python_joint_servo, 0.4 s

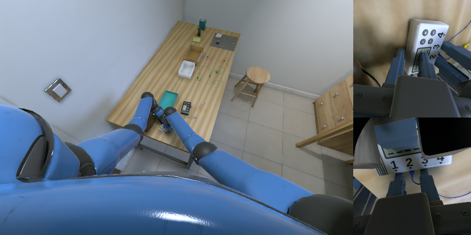R joints -41 32 43 0 -75 -20, 468 120 21, 0 0 -100, 87 -49 0, 27. L joints 8 27 46 23 -93 -41, 508 187 28, -24 -44 -87, -43 -75 50, 26. Torso joints 789. Camera 88 10 897, 48 9 -87, 19 -98 0
right.servo_j([-0.712, 0.550, 0.749, 0.001, -1.304, -0.341])
right.gripper.move(0.027)
left.servo_j([0.144, 0.469, 0.810, 0.409, -1.616, -0.710])
left.gripper.move(0.026)
torso.move(0.789)

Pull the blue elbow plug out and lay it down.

right.servo_j([-0.710, 0.567, 0.719, 0.000, -1.290, -0.343])
right.gripper.move(0.000)
left.servo_j([0.138, 0.475, 0.767, 0.383, -1.558, -0.716])
left.gripper.move(0.021)
torso.move(0.788)
